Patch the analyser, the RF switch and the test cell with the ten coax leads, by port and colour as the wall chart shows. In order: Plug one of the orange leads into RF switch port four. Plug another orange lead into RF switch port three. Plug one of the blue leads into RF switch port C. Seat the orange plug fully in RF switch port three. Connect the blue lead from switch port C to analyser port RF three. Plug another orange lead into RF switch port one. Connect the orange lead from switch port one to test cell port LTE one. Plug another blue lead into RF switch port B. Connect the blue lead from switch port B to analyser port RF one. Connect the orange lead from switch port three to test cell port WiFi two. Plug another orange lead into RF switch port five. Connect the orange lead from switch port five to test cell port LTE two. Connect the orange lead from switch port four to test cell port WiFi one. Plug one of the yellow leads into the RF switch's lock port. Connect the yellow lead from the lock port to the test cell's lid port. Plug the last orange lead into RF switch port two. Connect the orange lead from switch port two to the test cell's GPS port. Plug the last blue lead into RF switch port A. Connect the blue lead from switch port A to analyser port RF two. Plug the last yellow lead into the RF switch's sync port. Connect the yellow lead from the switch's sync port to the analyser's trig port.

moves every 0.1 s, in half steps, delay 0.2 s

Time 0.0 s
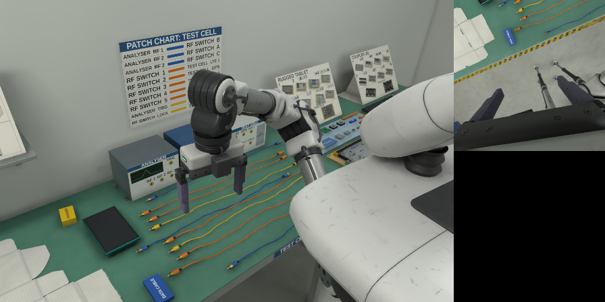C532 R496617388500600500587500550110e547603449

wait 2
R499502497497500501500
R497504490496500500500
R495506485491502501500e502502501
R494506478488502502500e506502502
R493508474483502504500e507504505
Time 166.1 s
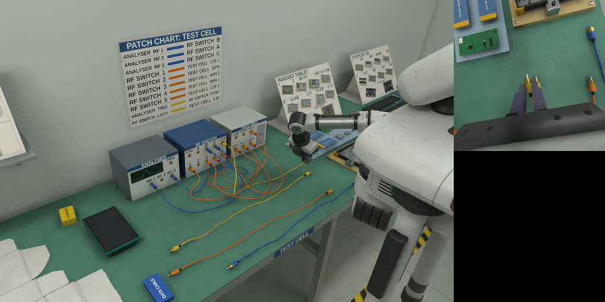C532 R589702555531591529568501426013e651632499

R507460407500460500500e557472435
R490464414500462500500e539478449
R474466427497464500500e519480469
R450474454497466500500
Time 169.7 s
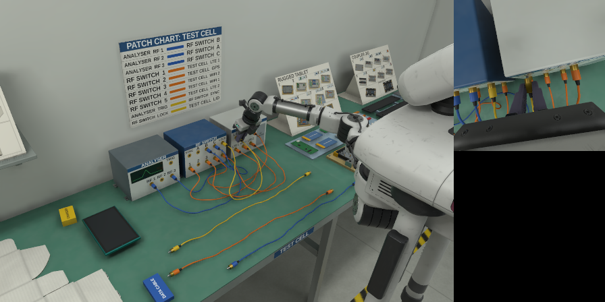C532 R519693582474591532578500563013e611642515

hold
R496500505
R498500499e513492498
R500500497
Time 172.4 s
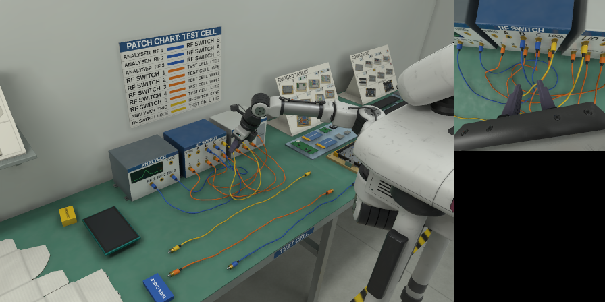C532 R511681540463590522550499587031e622634512

R462510392499466502500e472500505
R462512392500464500500e468504506
R462514392500464500500e461512508
R462514392500464500500e454510507
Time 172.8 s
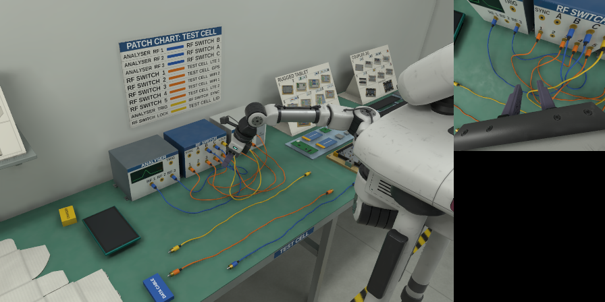C532 R503682517459591511527500596031e617635513

R462516392500466500500e447510506
R460518394498466499500e439510505
R460518394497466500500e438512504
R462520395499464502500e433512500
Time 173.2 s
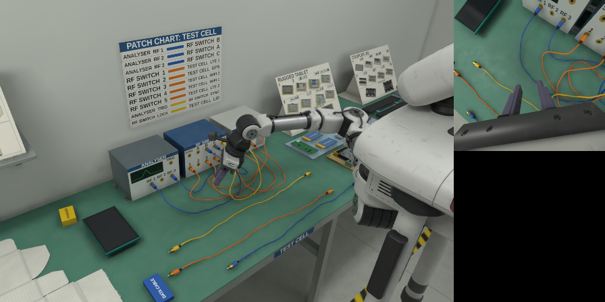C532 R495685494458591501501499600031e608637515

R460522396500464500500e428512498
R460522396500466500500e420518494
R460524396500466500500e420518491
R462528398500466500500e417518486
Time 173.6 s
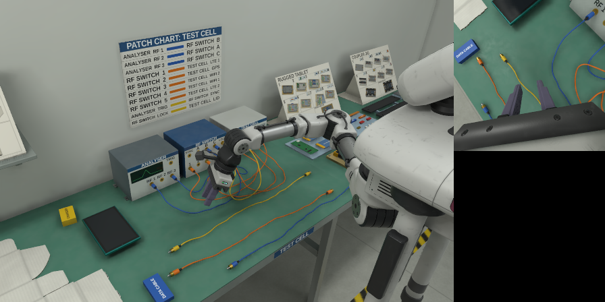C532 R486690472459591490475500597031e593639515

R462530398500466500500e418516481
R462532400499468502500e419522477
R462534403499470502500e420522473
R469536414500478500500
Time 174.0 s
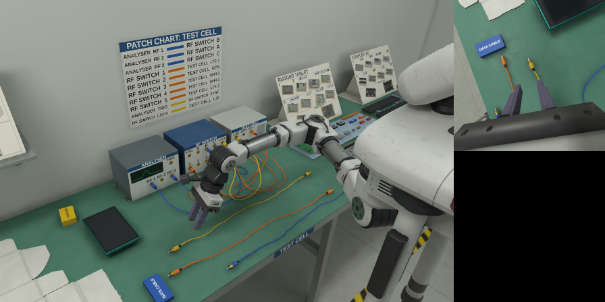C532 R478695450463591480452500588031e576643512

R474536429500486500500
R482530450
R489524470
R495512488
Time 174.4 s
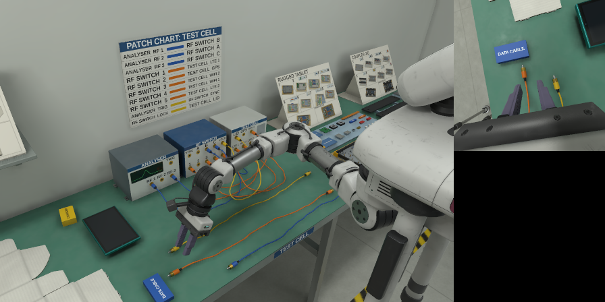C532 R472703431467591474438500578031e560647506

R498504496
hold
hold
hold
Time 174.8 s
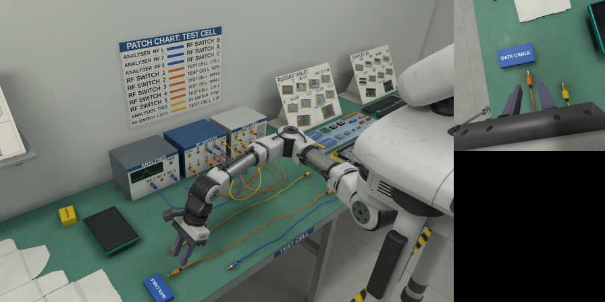C532 R470706427467591474438500578031e557649504

R495516496500504500500
R488532492500506500500
R484542488500508500500e481514491
R485542490500508500500e481512489
R491536492
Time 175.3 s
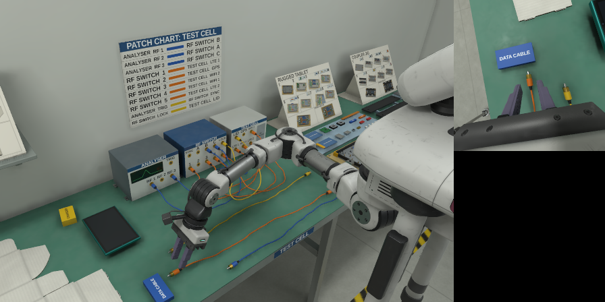C532 R469709427466591475440500580031e555651503

R495528496
R497512497
R498504499
hold
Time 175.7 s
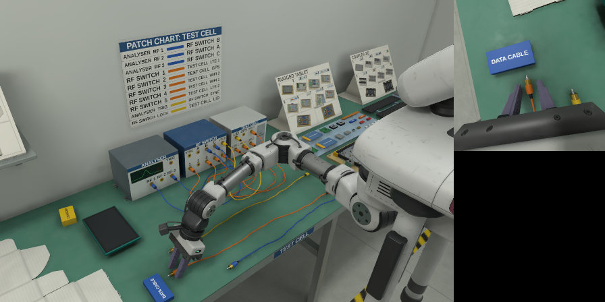C532 R467717425466591476442500582031e552654502

R500502500500500500469
hold
hold
hold
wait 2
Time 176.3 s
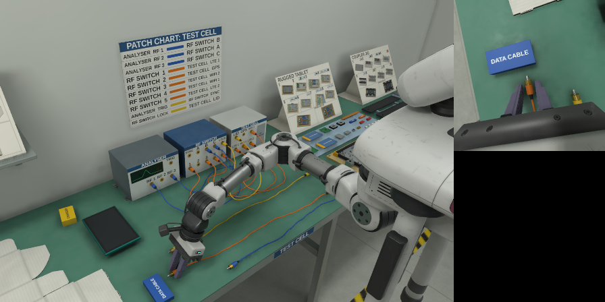C532 R467717425465591476442500582017e552654501

hold
hold
R502482504
R505460510500502500500
R513436525500508500500e524462515
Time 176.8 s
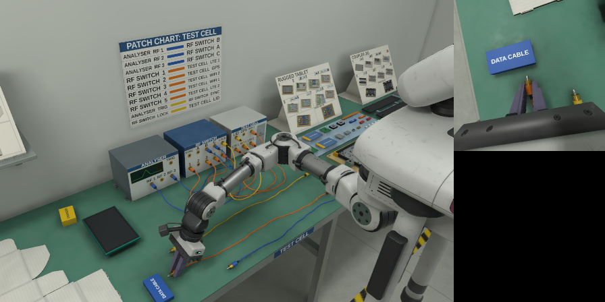C532 R467717425466591476442500582013e552654501

R518426543500514500500e538454520
R520428565500524500500e550456525
R524442579498534499500e561462527
R520450589500538500500
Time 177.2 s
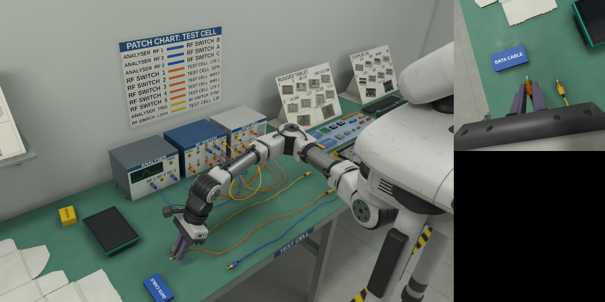C532 R470704431463591478449500586013e557647504

R522464593500538500500
R519470597500538500500
R519478599500538500500e556480515
R518484601501538498500e555480513
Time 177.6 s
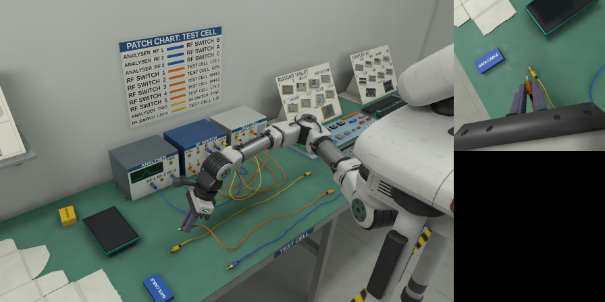C532 R474694450459590489474500597013e570640510

R518488601501538498500e552484511
R518492601500536500500e549490508
R517496602500538500500e544492507
R515500604500538500500e536496505
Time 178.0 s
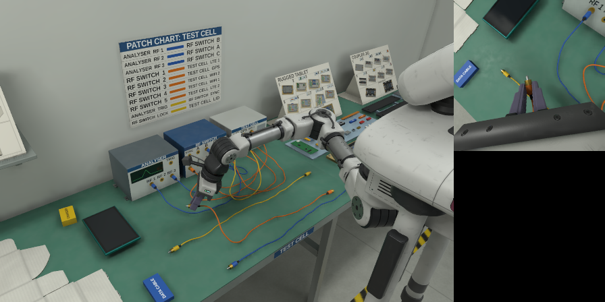C532 R478691472458591500501500600013e582637513

R514502603500538500500e531496504
R514504603500538500500e527498502
R512508601501538498500e520496501
R512514601501538498500
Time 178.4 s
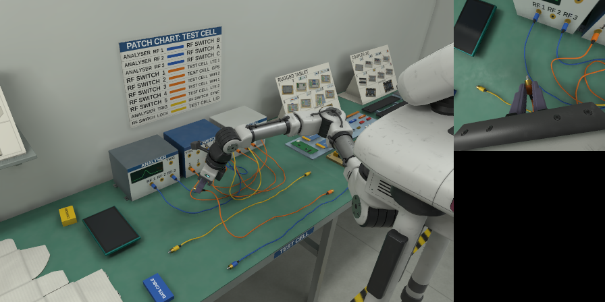C532 R481691493459591512529501596013e591636514

R512516601502538501500
R510520601502538501500
R508524600500538500500e494506500
R505532597500536500500
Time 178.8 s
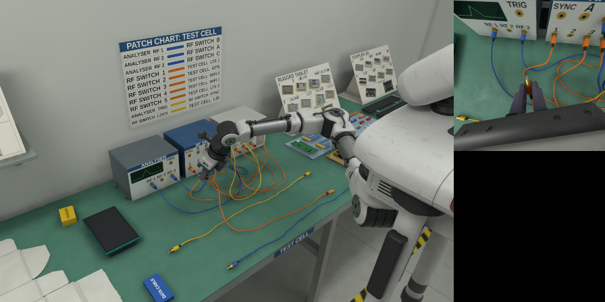C532 R484694515464591523554500584013e594637514

R502536595501534498500
R497542582501528498500
R492544567502518501500
R490538545502508501500e482520500
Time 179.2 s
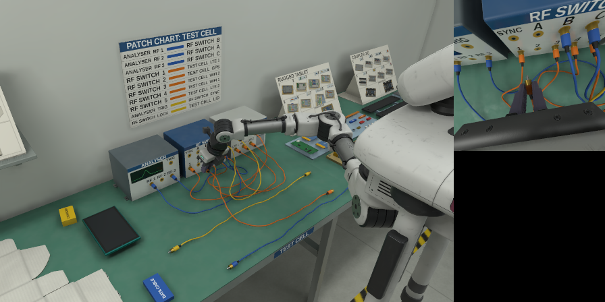C532 R484700535472591531574500567013e592640515

R492528525
R495514509500502500500
R497506503
hold
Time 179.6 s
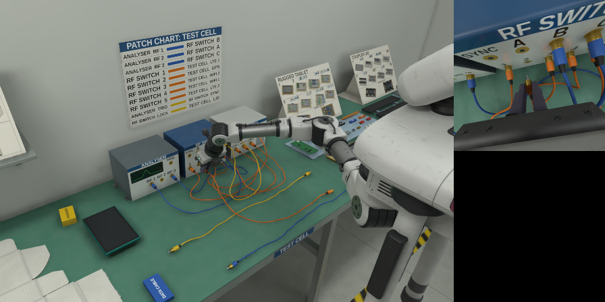C532 R483708544474591533578500563013e588644515

hold
hold
R497500513
R492500525
R488500526
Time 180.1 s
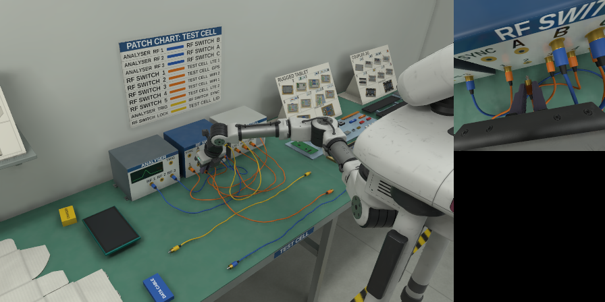C532 R482708544474591533578500562013e588645515

R485500524
R486498522
R486500519
R484502518
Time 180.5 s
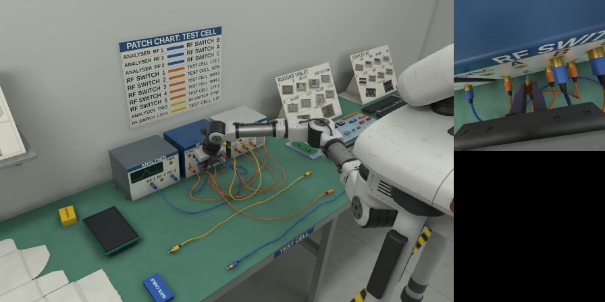C532 R480708549474591533578500562013e585647514

R483502520
R486502517
Re496498499
hold
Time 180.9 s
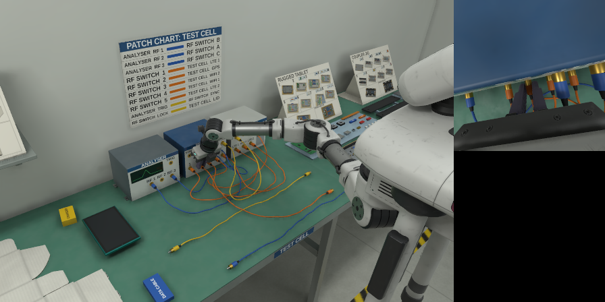C532 R478708552475592532578500562013e581647514

hold
hold
R493500505
R498500499
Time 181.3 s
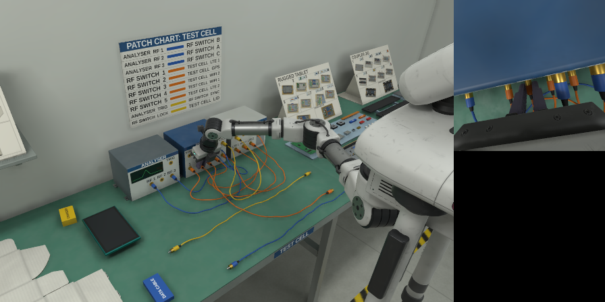C532 R478708552475592531578500562013e581647513

hold
R498498499
hold
hold
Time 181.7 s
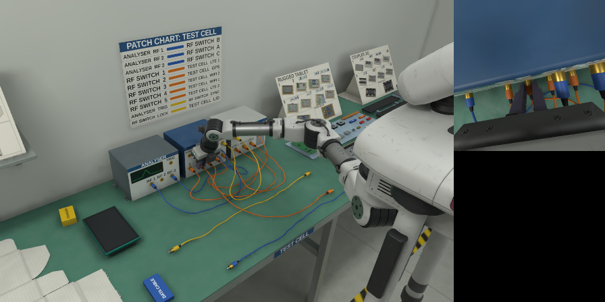C532 R478708552474591533578500562013e582647514

hold
R498498499502498501515
hold
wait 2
R501500498
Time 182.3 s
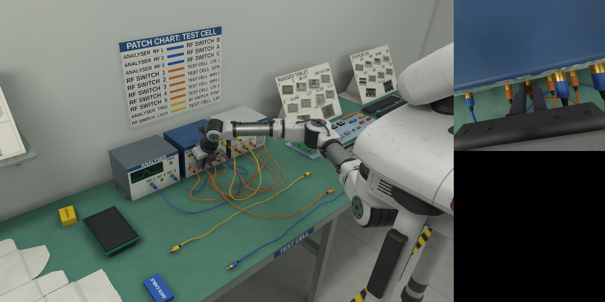C532 R478708552474591533578500563014e582647514

hold
hold
hold
R503482497
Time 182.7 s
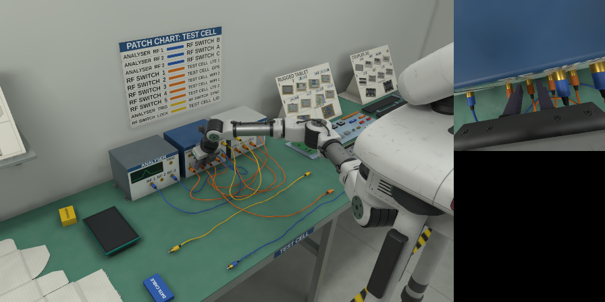C532 R478707551473591533578500563028e583647514

R505458494500500500503e506474500
R512436489500502500500e514460499
R522424487500504500500e521458500
R544424483500512500500e540452500
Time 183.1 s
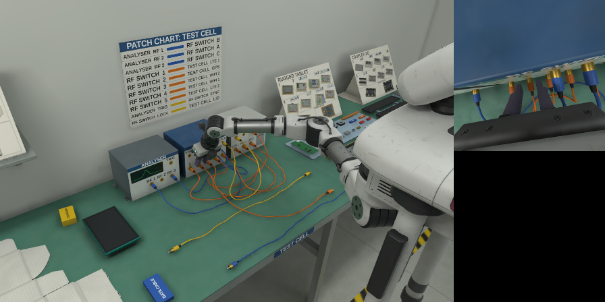C532 R479702550473590533578500563028e583644514

R569434478500522500503e555452501
R582450476500530500500e565458498
R588466479498536499500e562462496
R589478480498540499500e559464493
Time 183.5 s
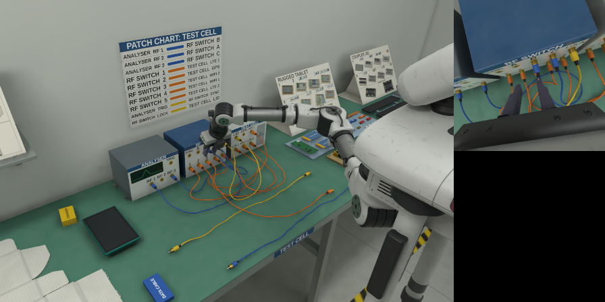C532 R490687546477590536584500553031e592635514

R591482478498540499500e560470492
R592486480500538500500e559476490
R592492480500538500500e559476488
R592496480498540499500e557478486
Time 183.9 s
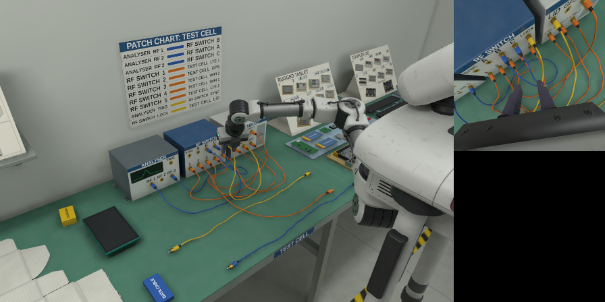C532 R509682542488590541596500528031e605627513

R595498479498540499500e557478483
R594502481498540499500e559488485
R594504481498538499500e560518492
R592506480498538499500e559526493
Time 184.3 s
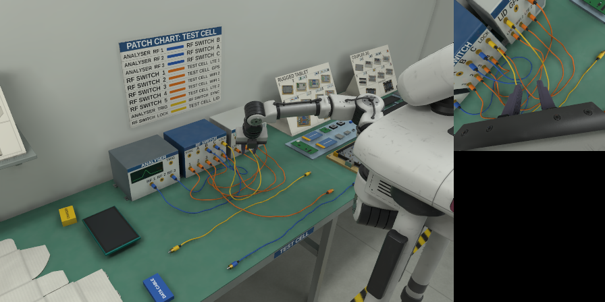C532 R528681538500590543600500501031e618623510

R592510480500540500500e560514486
R592512480500540500500e558500479
R594516478498538499500e559496475
R592518480498538499500
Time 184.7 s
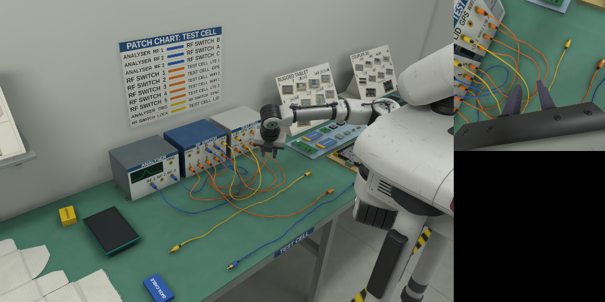C532 R548682534511590541596500473031e630625507

R591520481500540500500
R589522480500540500500e556492466
R589526480498538499500e553486464
R588530481498538499500e552496465
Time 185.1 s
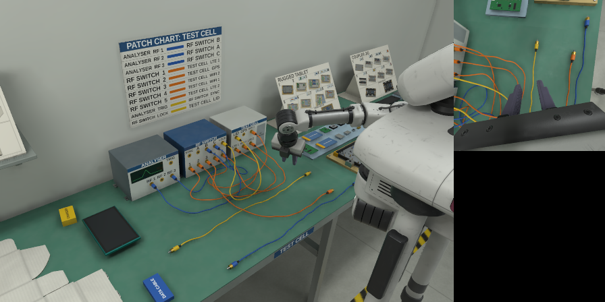C532 R567686529522590536585501447031e643625502

R585536482500538500500e550508467
R584542480500538500500e552514465
R581546480500536500500e549518466
R574548482498528499500
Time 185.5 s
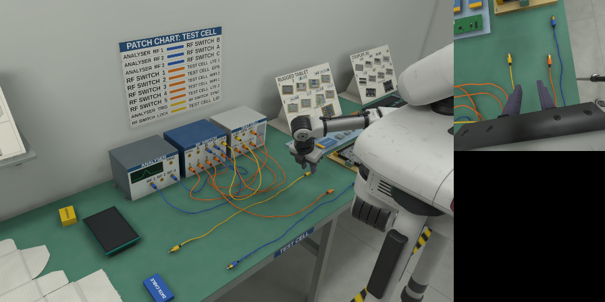C532 R586693525531591529567500426031e654625494

R561550485498520499500
R542542489500510500500
R527530494500504500500
R513514498
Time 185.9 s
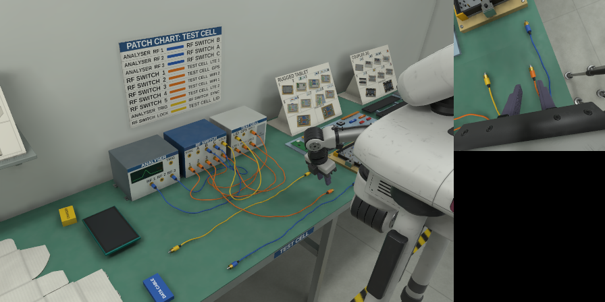C532 R600703522536591522552500414031e664629487

R504504498
hold
R500500500
hold
hold
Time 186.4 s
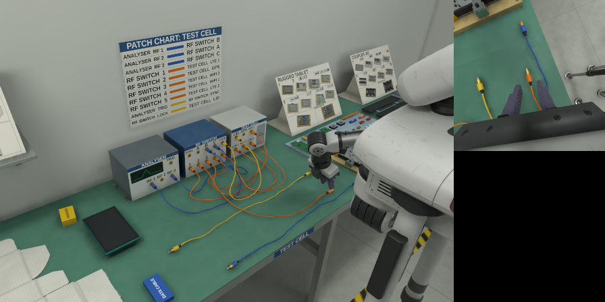C532 R603706521537591522551500414031e666631485

R509514505500496500500
R516530512500492500500
R519542514500492500500e512514492
R516542512500494500500
R512536508500496500500
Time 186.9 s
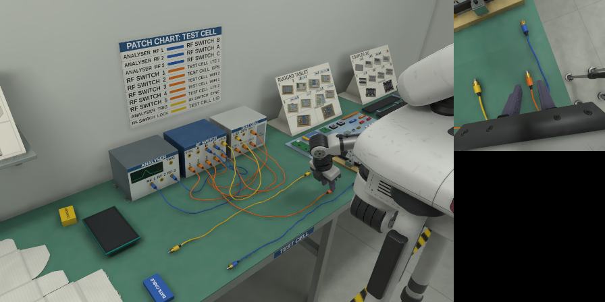C532 R605710523536591523554500416031e668633485

R507528504
R503516503
hold
R500502500500500500469
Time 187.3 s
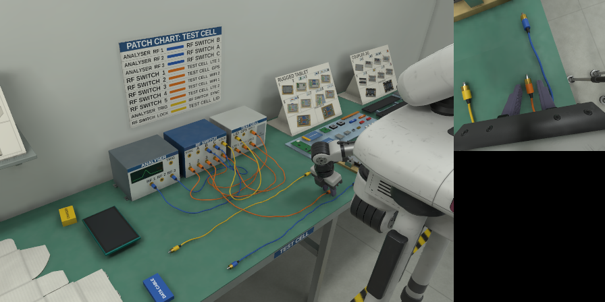C532 R607717524535591523556499417031e669636484

hold
hold
R500502500
hold
hold
